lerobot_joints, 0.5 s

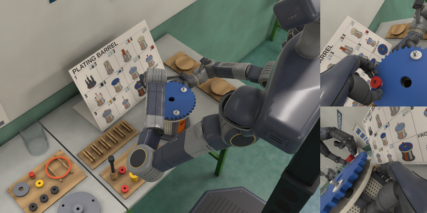R joints 33 23 -45 43 110 -74 -33, 457 -34 85, -39 91 -14, 92 39 0, 86, tips 15 -7 124, 20 94 126, 4 95 126, -13 94 122, -28 91 108. L joints 39 55 -86 96 48 -61 13, 497 42 180, 0 0 -100, -73 68 0, 34, tips 16 -22 124, 24 -72 125, 7 -71 126, -10 -40 66, -21 -39 59. Torso joints 719. Base. Camera -102 819 1331, 37 -50 -78, -79 -61 2
{"right_j1.pos": 33.1, "right_j2.pos": 22.8, "right_j3.pos": -45.2, "right_j4.pos": 43.4, "right_j5.pos": 109.8, "right_j6.pos": -73.8, "right_j7.pos": -33.3, "right_grip.pos": 90, "right_thumb_x.pos": 15.0, "right_thumb_y.pos": -7.0, "right_thumb_z.pos": 124.3, "right_index_x.pos": 20.3, "right_index_y.pos": 94.5, "right_index_z.pos": 125.6, "right_middle_x.pos": 4.1, "right_middle_y.pos": 94.6, "right_middle_z.pos": 126.1, "right_ring_x.pos": -12.6, "right_ring_y.pos": 94.4, "right_ring_z.pos": 121.5, "right_little_x.pos": -28.0, "right_little_y.pos": 91.5, "right_little_z.pos": 108.4, "left_j1.pos": 38.8, "left_j2.pos": 55.5, "left_j3.pos": -85.6, "left_j4.pos": 96.2, "left_j5.pos": 48.2, "left_j6.pos": -60.7, "left_j7.pos": 12.7, "left_grip.pos": 36, "left_thumb_x.pos": 15.5, "left_thumb_y.pos": -22.0, "left_thumb_z.pos": 124.3, "left_index_x.pos": 24.3, "left_index_y.pos": -71.6, "left_index_z.pos": 124.9, "left_middle_x.pos": 6.7, "left_middle_y.pos": -71.2, "left_middle_z.pos": 125.5, "left_ring_x.pos": -9.7, "left_ring_y.pos": -40.3, "left_ring_z.pos": 66.3, "left_little_x.pos": -21.3, "left_little_y.pos": -39.0, "left_little_z.pos": 59.3, "t1.pos": 718.7, "forward.pos": 0.0, "left.pos": 0.0, "turn_left.pos": 0.0}

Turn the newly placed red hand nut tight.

{"right_j1.pos": 33.3, "right_j2.pos": 22.7, "right_j3.pos": -45.3, "right_j4.pos": 43.9, "right_j5.pos": 109.5, "right_j6.pos": -73.8, "right_j7.pos": -32.7, "right_grip.pos": 75, "right_thumb_x.pos": 15.8, "right_thumb_y.pos": 21.7, "right_thumb_z.pos": 126.4, "right_index_x.pos": 19.8, "right_index_y.pos": 75.7, "right_index_z.pos": 126.4, "right_middle_x.pos": 4.1, "right_middle_y.pos": 86.5, "right_middle_z.pos": 125.0, "right_ring_x.pos": -12.6, "right_ring_y.pos": 90.3, "right_ring_z.pos": 121.8, "right_little_x.pos": -28.0, "right_little_y.pos": 91.8, "right_little_z.pos": 108.9, "left_j1.pos": 20.8, "left_j2.pos": 47.5, "left_j3.pos": -77.6, "left_j4.pos": 97.1, "left_j5.pos": 12.1, "left_j6.pos": -93.1, "left_j7.pos": 71.0, "left_grip.pos": 30, "left_thumb_x.pos": 14.5, "left_thumb_y.pos": -27.0, "left_thumb_z.pos": 124.3, "left_index_x.pos": 23.3, "left_index_y.pos": -67.6, "left_index_z.pos": 125.9, "left_middle_x.pos": 6.7, "left_middle_y.pos": -65.2, "left_middle_z.pos": 125.5, "left_ring_x.pos": -9.7, "left_ring_y.pos": -40.3, "left_ring_z.pos": 66.3, "left_little_x.pos": -21.1, "left_little_y.pos": -39.0, "left_little_z.pos": 59.5, "t1.pos": 717.1, "forward.pos": -0.2, "left.pos": 0.2, "turn_left.pos": 0.0}
